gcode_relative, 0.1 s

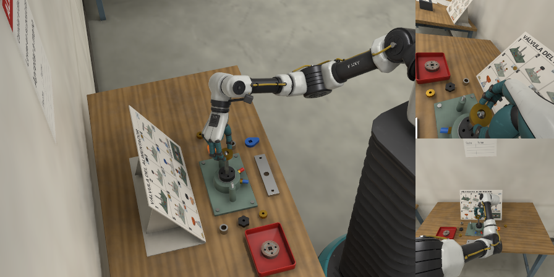R 512 -368 172, -13 23 -96, 87 50 1, 34, tips 15 23 124, 24 72 125, 6 71 125, -10 42 56, -22 42 51. Base. Camera 1062 681 1562, -28 -61 -74, -88 48 -5

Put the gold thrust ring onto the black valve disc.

G91 G1 X-0.3 Y0.3 Z-2.2 A0.0 B0.0 C0.0 S18.6
